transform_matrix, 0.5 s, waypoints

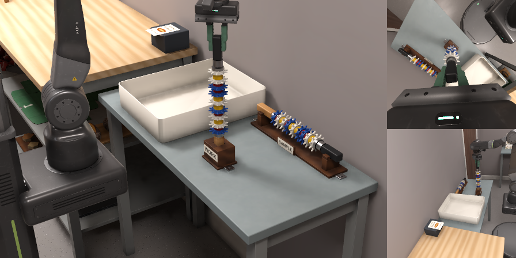R 455 -156 365, -1 0 -100, -73 68 1, 24. Base. Camera -380 -1478 979, 43 76 -49, 86 -51 -4
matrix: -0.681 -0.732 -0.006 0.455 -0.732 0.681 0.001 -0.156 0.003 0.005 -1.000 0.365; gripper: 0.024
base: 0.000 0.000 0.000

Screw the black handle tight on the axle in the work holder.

matrix: -0.977 0.213 -0.011 0.455 0.213 0.977 0.001 -0.157 0.011 -0.001 -1.000 0.365; gripper: 0.014
